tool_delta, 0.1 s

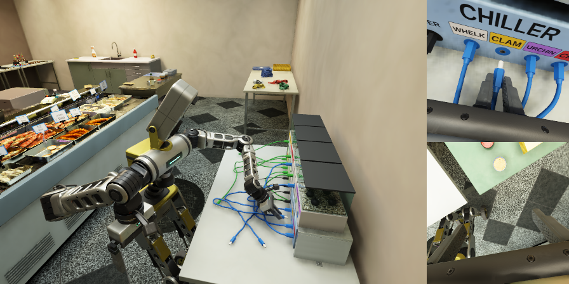R -211 550 456, 0 100 0, -50 0 -87, 110. L 305 862 906, 65 75 -14, -22 0 -98, 16. Base. Camera 911, -1 45 89, 100 2 0

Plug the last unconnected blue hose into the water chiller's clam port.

R500500500 L503500505500500500484 B500500500
